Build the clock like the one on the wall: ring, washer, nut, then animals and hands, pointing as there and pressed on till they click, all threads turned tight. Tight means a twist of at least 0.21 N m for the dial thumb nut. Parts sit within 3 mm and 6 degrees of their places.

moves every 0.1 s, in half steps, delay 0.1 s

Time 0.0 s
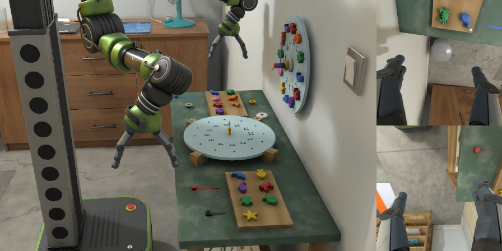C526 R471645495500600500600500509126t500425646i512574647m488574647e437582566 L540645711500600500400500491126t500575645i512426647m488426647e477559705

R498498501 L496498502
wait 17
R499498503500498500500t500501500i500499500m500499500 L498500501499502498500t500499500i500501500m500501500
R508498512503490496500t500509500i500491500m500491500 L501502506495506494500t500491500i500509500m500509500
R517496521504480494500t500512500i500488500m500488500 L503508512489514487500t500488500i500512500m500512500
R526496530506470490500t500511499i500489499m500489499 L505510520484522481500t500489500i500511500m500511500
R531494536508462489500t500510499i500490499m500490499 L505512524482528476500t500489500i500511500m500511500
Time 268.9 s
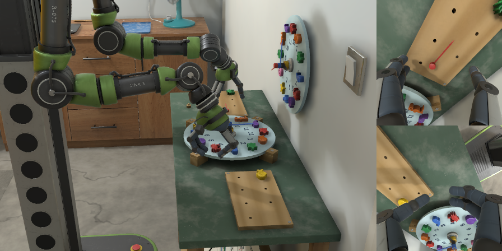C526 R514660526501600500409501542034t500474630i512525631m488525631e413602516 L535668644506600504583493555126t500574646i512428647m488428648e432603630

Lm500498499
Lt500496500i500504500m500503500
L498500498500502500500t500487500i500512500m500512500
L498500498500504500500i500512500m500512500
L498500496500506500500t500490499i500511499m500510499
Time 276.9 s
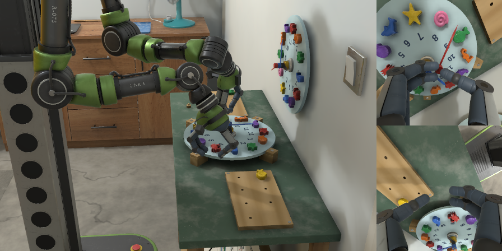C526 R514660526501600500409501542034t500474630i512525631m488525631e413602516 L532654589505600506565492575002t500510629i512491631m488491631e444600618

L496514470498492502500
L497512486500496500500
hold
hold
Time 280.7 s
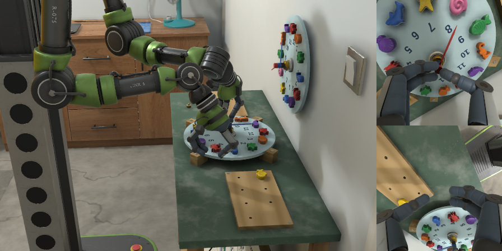C526 R514660526501600500409501542034t500474630i512525631m488525631e413602516 L532659582504600506567493574002t500509628i512490631m488491631e447599615

L500496498t500485489i500513492
L500500498t500492493i500507495m500506494
Lt500506499i500494499m500494498
Lt500515501i500486500m500485499
L500496500t500518502i500484500m500483500
L498494500t500512502i500488501m500488501
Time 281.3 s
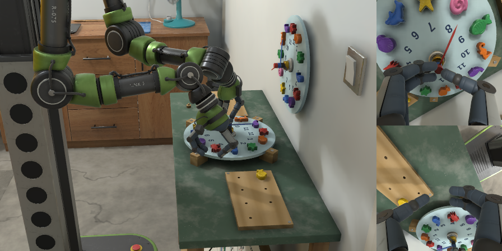C526 R514660526501600500409501542034t500474630i512525631m488525631e413602516 L532660582505600506567493574012t500515628i512486630m488486630e447599614

L496482502i500495500m500495500
L493468508m500499500
L486454525498500500500
L479450549
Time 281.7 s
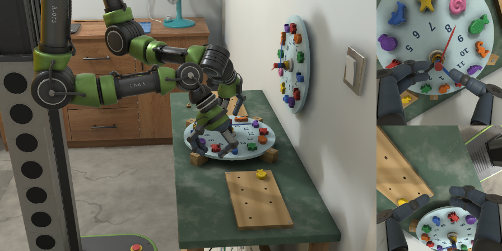C526 R514660526501600500409501542034t500474630i512525631m488525631e413602516 L532657582505600506567493574035t500526630i512475631m488475630e446599615

L467454578498500502500
L455462599498500502500
L450470615498500504500
L448478621
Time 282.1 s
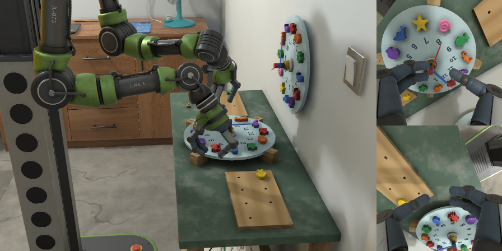C526 R514660526501600500409501542034t500474630i512525631m488525631e413602516 L526649595504600504567495574035t500526630i512475630m488475630e436602624

L448484621498500502500
L446490621498500502500
L446492619498500502500
L448496617498500504500
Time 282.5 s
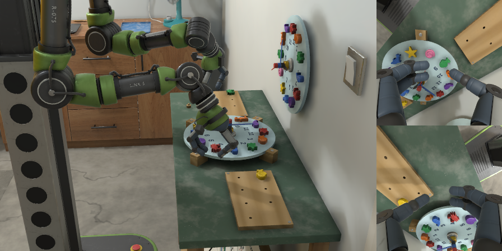C526 R514660526501600500409501542034t500474630i512525631m488525631e413602516 L518646614503600502567497574035t500526630i512475630m488475630e425603630

L453500607
L458502597
L465504582500500502500
L470508566
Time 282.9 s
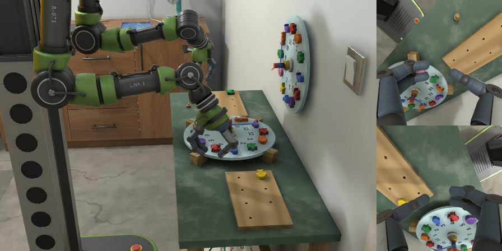C526 R514660526501600500409501542034t500474630i512525631m488525631e413602516 L510646633501600500567499574035t500526630i512475630m488475630e413603632

L479512547
L484514529500500500500
L491510513
hold
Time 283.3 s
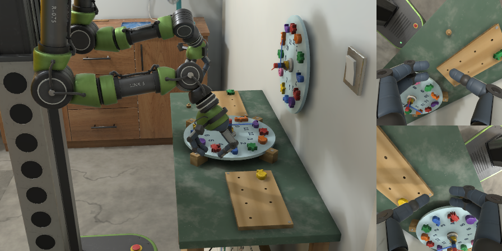C526 R514660526501600500409501542034t500474630i512525631m488525631e414602516 L506648642500600500567500574035t500526630i512475630m488475630e409602630

L498502502
hold
hold
hold
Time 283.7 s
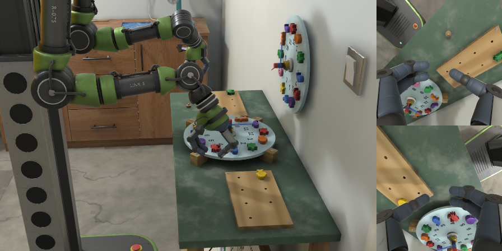C526 R514660526501600500409501542034t500474630i512525631m488525631e413602516 L506649643500600500567500574035t500526630i512475630m488475630e408602630

hold
hold
hold
hold
